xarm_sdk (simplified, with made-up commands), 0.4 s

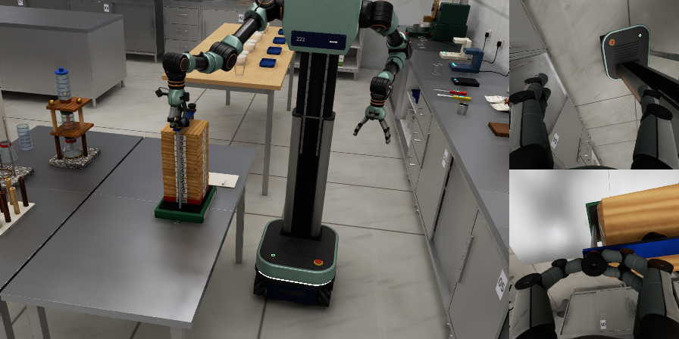R 619 -451 400, 0 0 -100, -100 6 0, 21, tips 0 -21 129, 12 17 131, -12 17 130. L 124 281 251, 0 0 -100, -27 -96 0, 126, tips 0 75 145, 12 -74 147, -12 -74 147. Base. Camera 2212 133 1085, -88 -16 -45, -20 98 4
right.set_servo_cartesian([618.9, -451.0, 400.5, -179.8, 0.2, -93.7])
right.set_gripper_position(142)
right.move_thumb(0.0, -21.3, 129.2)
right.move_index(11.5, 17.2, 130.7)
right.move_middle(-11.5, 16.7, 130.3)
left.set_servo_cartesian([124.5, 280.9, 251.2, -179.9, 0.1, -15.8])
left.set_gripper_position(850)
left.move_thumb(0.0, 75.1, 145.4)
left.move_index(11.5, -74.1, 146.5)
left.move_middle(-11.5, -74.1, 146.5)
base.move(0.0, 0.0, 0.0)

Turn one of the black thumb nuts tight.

right.set_servo_cartesian([618.5, -450.9, 401.6, -180.2, 0.0, -76.3])
right.set_gripper_position(212)
right.move_thumb(0.0, -27.3, 129.5)
right.move_index(11.5, 24.0, 130.7)
right.move_middle(-11.5, 23.7, 130.3)
left.set_servo_cartesian([124.3, 281.2, 251.2, -179.9, 0.1, -15.8])
